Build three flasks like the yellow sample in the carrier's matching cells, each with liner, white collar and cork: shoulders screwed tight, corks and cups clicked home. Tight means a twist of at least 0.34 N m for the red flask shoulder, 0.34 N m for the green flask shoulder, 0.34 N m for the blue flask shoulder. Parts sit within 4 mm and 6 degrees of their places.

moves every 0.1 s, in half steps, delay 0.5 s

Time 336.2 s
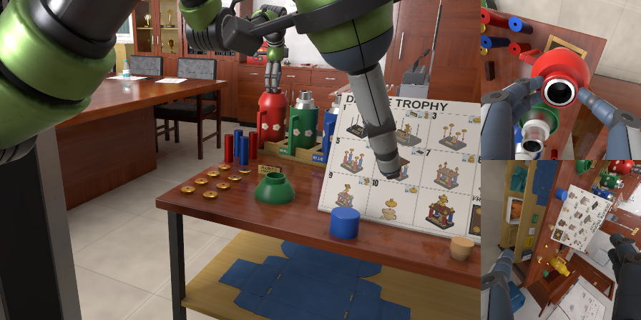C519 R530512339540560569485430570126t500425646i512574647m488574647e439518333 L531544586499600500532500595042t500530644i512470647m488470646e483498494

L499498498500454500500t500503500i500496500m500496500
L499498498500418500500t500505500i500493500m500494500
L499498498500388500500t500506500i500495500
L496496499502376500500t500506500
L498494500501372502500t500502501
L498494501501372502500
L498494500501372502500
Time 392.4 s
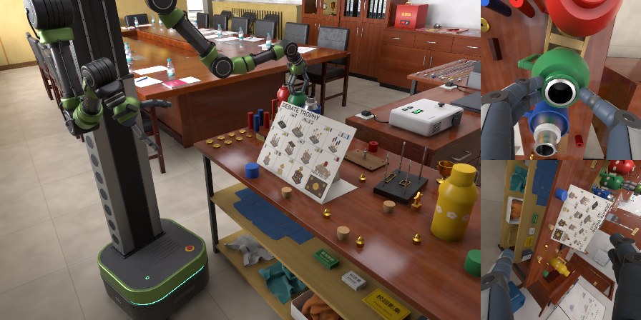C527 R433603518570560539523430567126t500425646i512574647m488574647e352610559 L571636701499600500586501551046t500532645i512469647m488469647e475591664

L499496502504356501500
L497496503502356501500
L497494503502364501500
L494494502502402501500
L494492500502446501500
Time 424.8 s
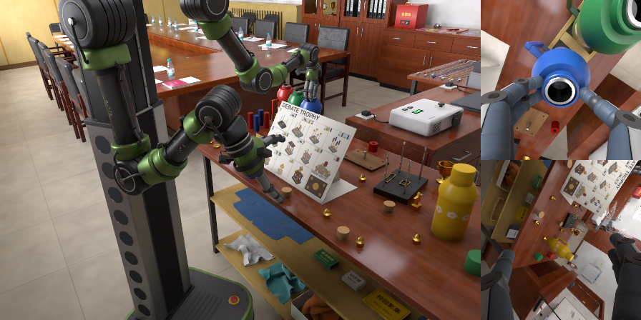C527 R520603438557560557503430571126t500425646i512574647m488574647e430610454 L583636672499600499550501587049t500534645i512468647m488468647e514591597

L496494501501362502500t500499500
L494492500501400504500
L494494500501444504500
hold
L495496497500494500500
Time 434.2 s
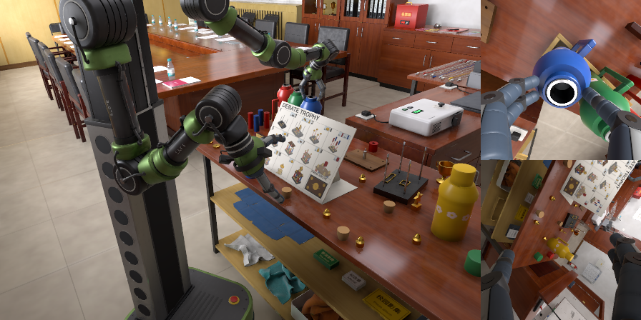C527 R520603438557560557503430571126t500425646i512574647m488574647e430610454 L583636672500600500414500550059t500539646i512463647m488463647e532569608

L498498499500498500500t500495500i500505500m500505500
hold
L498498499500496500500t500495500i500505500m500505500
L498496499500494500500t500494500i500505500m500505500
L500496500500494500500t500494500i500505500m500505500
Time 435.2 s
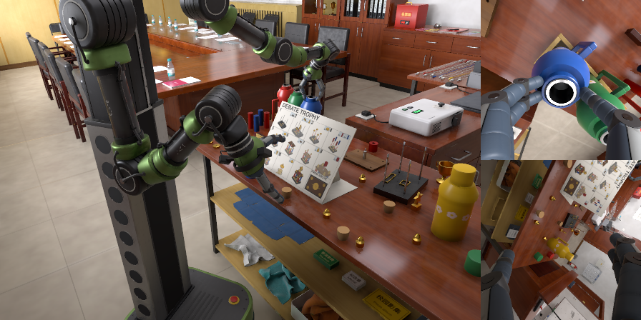C527 R520603438557560557503430571126t500425646i512574647m488574647e430610454 L583636672500600500411500546047t500533646i512469647m488468647e533566609

L498500499500606500500i500526491
L496498499502618499500t500468487m500526492
L496498499502622499500
L496498499502622499500
L496498499502622499500
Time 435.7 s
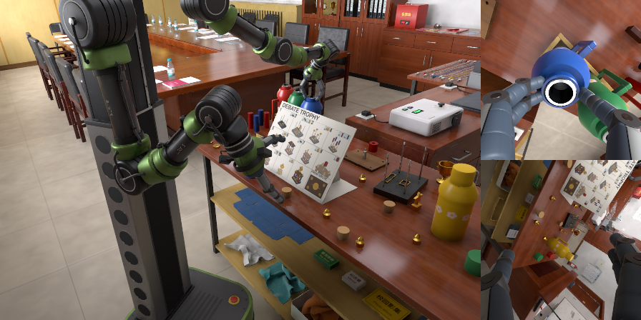C527 R520603438557560557503430571126t500425646i512574647m488574647e430610454 L583636672500600500415500553043t500530645i512471647m488470646e533566609

L498498499502622499500
L498498501501622498500
L498498501501616498500
L498498501501584498500
hold
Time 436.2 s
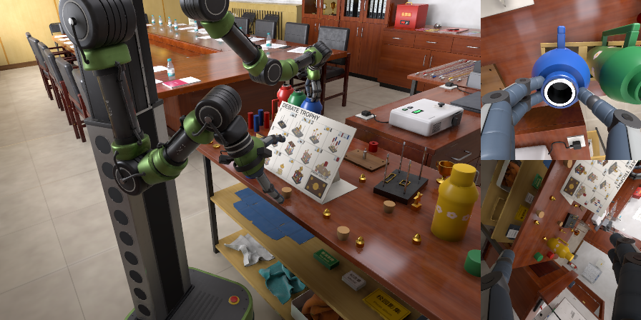C527 R520603438556560557503430571126t500425646i512574647m488574647e430610454 L583636672500600499481501598042t500530644i512471647m488470646e523584600

hold
hold
hold
hold
Lt500483496i500514497m500514497
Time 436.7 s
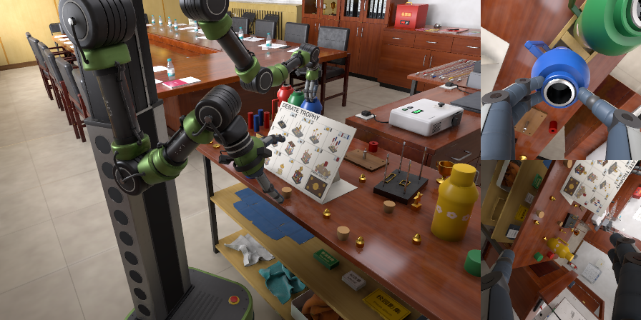C527 R519603438557560557503430571126t500425646i512574647m488574647e430610454 L583636672499600499554501584042t500530644i512471647m488470646e514591597

L498498499502498499500t500499500i500501500m500501500
L498498499502496499500t500501500i500499500m500499500
L498498499502486499500t500502500i500497500m500497500
L498498499500450500500t500503500i500496500m500497500
L498498499500408500500t500506500i500493500m500494500
L498496499500374500500t500507500
L498496499502360499500t500505500i500497500
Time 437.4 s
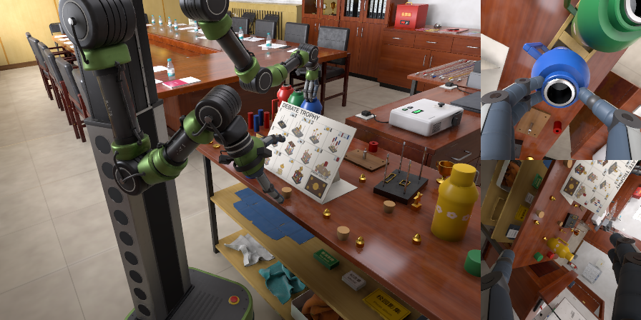C527 R520603438557560557503430571126t500425646i512574647m488574647e430610454 L583636672500600500556501583045t500531645i512470647m488469647e513591597

L496496501502354501500t500501501
L496496501502354501500
L496494501501354502500
L496494499501362502500
L496492499501400502500
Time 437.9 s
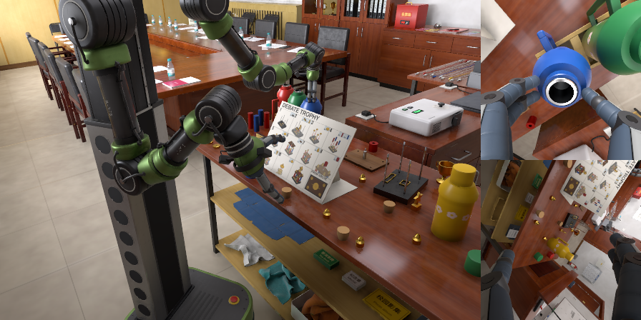C527 R520603438557560557503430571126t500425646i512574647m488574647e430610454 L583636672500600499510501600058t500538645i512463647m488464647e517589597

L494494500501444502500
hold
hold
hold
L498496499500500500500
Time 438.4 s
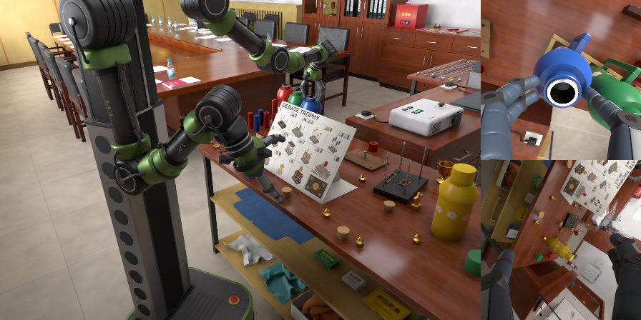C527 R520603438557560557503430571126t500425646i512574647m488574647e430610454 L584636672501600499421501561059t500538646i512463647m488463647e530574605

hold
Lt500495500i500505500m500505500
L498498499500498500500
L498498499500496500500t500495500i500505500m500505500
L498498499500494500500t500494500i500505500m500505500
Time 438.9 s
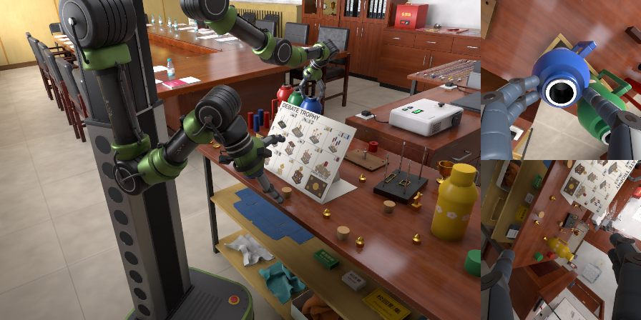C527 R519603438557560557503430571126t500425646i512574647m488574647e430610454 L583636672500600500412500548059t500538646i512463647m488463647e533567608

L498498499500494500500t500494500i500505500m500505500
L497498497500494500500t500500499i500506500m500505500
Lt500498499i500501499m500501499
Lt500485496i500510498m500509498
L498500499500522500500t500472491i500518495m500518495
L498500499500558500500t500465485i500525491m500525492
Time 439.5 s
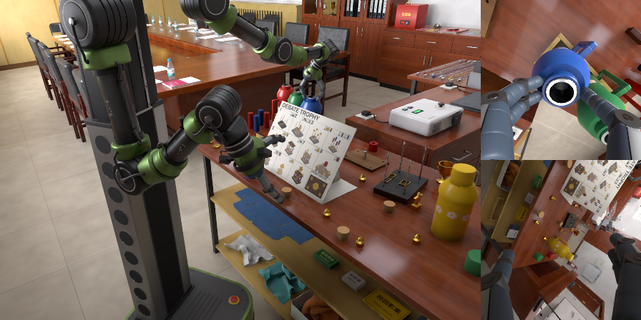C527 R520603438557560557503430571126t500425646i512574647m488574647e430610454 L583636673500600500412500547049t500533646i512468647m488468647e534566609

L498500499500592500500t500467486i500526491
L498498499502612499500t500468487i500527491m500526492
L496498499502620499500
L496498499502624499500
L496500499502624499500
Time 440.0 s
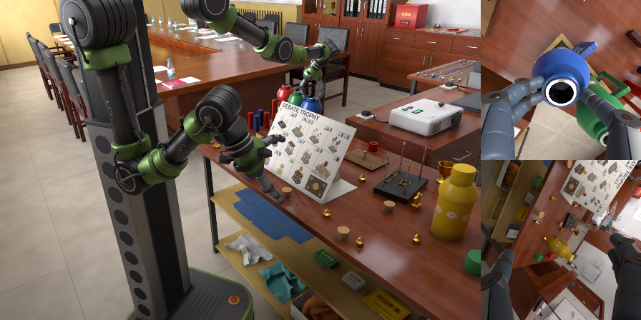C527 R520603438557560557503430571126t500425646i512574647m488574647e430610454 L583636672500600500411500546044t500531645i512470647m488470646e534566609

L498498499502624499500
L498498499501622498500
L498498499501622498500
L498498501501600498500
L498498501503564497500
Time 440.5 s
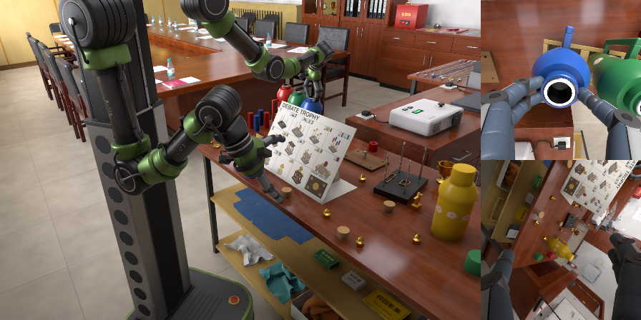C527 R520603438556560557503430571126t500425646i512574647m488574647e430610454 L584636672500600499464501593042t500529644i512470646m488470646e524582600

hold
hold
hold
hold
L496498501500498500500t500476492i500521494m500520494
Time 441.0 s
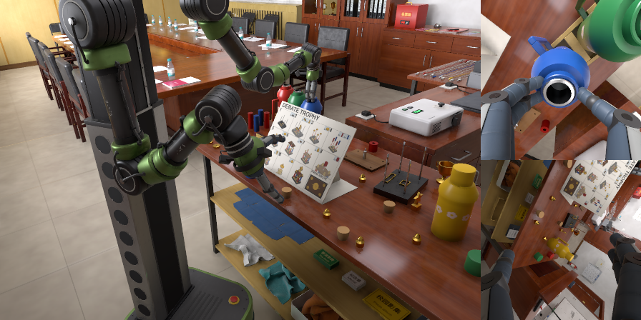C527 R520603438557560557503430571126t500425646i512574647m488574647e430610454 L584636672499600499546501589042t500529644i512470646m488470646e514591597

Lt500492498i500507499m500507499
L496498499500496500500t500501500i500499500m500499500
L498498499502488499500t500502500i500498500m500498500
L497498497502450499500t500502500i500497500m500497500
L497498497500408500500t500503500i500496500m500496500
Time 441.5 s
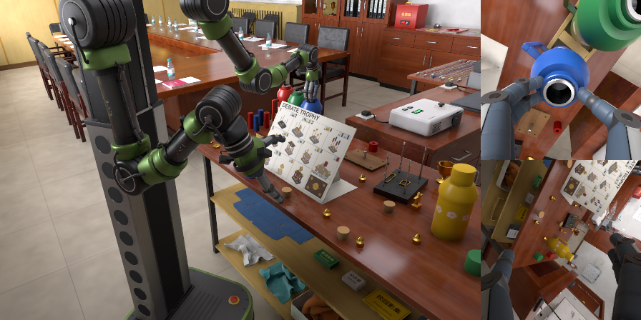C527 R520603438557560557503430571126t500425646i512574647m488574647e430610454 L584636672500600500557500582042t500529644i512470646m488470646e513591597

L498496499500374500500t500506500i500494500m500495500
L498496501502360499500t500506501i500496500
L498496501502354501500t500505501m500497500
L498494501502354501500t500502501
L498494501502354501500t500499500
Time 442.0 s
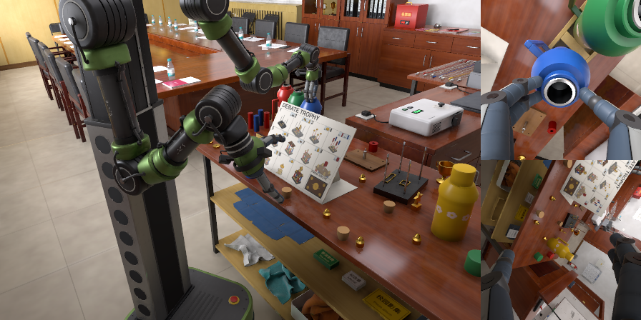C527 R520603438557560557503430571126t500425646i512574647m488574647e430610454 L583637672500600500544500590049t500533645i512467646m488468646e513591597

L496494501502362501500t500499500
L494492500501400502500
L494492500501444502500
hold
hold
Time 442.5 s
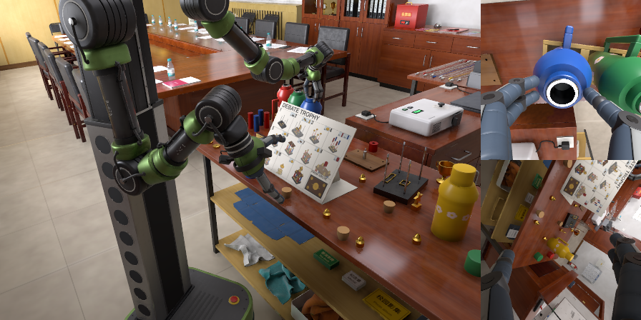C527 R520603438557560557503430571126t500425646i512574647m488574647e430610454 L583637672501600499450501587060t500540646i512463646m488463646e524582601

hold
hold
L498498499500498500500t500495500i500505500m500505500
L498498499500496500500
L498498499499494498500t500495500i500505500
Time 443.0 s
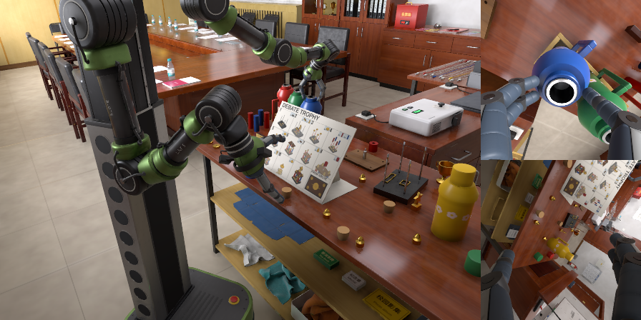C527 R520603438557560557503430571126t500425646i512574647m488574647e430610454 L583636672500600500413500548059t500539646i512463646m488463646e533567608

L496498499498494499500t500495500i500505500m500505500
L495498497498494499500t500499500i500505500m500505500
L497498497500494500500t500501500i500505500
L497498497500498500500t500498500i500501500m500500501
L498500499500508500500t500485496i500508498m500508498
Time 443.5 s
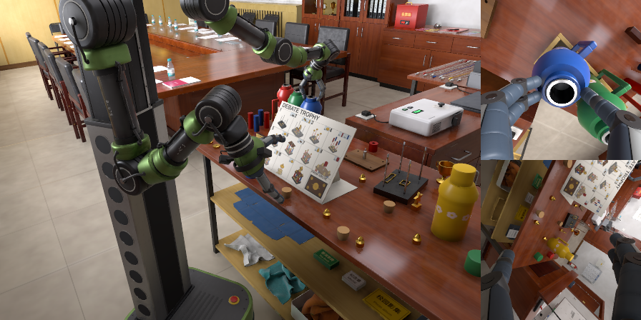C527 R520603438557560557503430571126t500425646i512574647m488574647e430610454 L583636672500600500412500547052t500535646i512466647m488466646e533567608

L496500499500540500500t500472491i500517495m500518495
L498500499500576500500t500465486i500525492m500525492
L498498499500604500500t500468487m500525492
L498498499502618499500t500468488i500527492m500526492
L496498499502622499500
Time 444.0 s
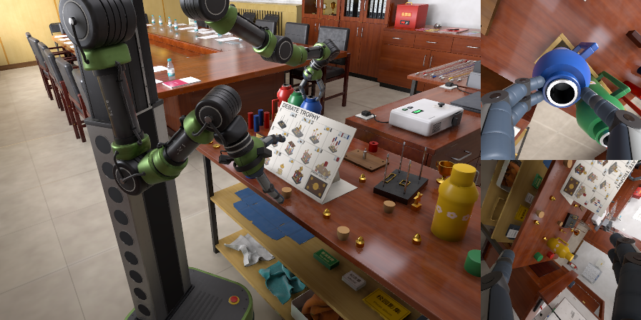C527 R520603438557560557503430571126t500425646i512574647m488574647e430610454 L583636672500600500410500544048t500534646i512470647m488470647e534565609

L496498499502622499500i500527491
L496498499502622499500
L498498501502622499500
L498498501501622498500
L498498501501616498500
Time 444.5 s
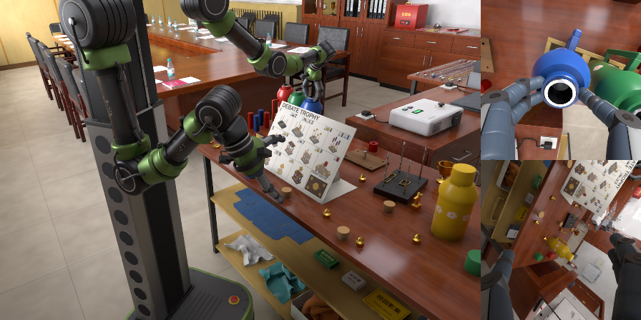C527 R520603438557560557503430571126t500425646i512574647m488574647e430610454 L583636672500600499449501586043t500530644i512470646m488470646e527578603

L498498501503584497500
hold
L498498501501518498500
hold
hold
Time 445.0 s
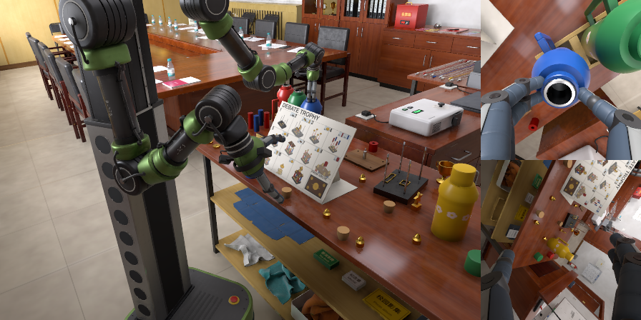C527 R520603438557560557503430571126t500425646i512574647m488574647e430610454 L583636672499600499532502595043t500530644i512470646m488470646e517589597

hold
L498498499502498499500t500484496i500514497m500514497
L498498499502496499500t500500501i500501500m500501500
L497498497500494500500t500501500i500499500m500499500
L498498499500488500500t500502500i500497500m500497500
